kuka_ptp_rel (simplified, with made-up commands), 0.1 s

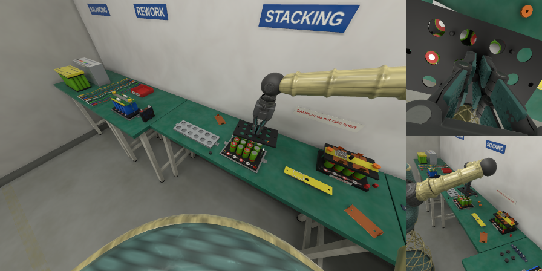R joints 123 42 56 112 -71 -73 76, 684 -170 186, 0 -1 -100, -28 -96 1, 8. Torso joints 593. Camera 131 13 645, 70 12 -70, 17 -99 0

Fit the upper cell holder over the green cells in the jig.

PTP_REL {A1 -0.57, A2 -0.76, A3 -0.36, A4 0.19, A5 -0.41, A6 1.15, A7 3.20}
GRIP(0.3)
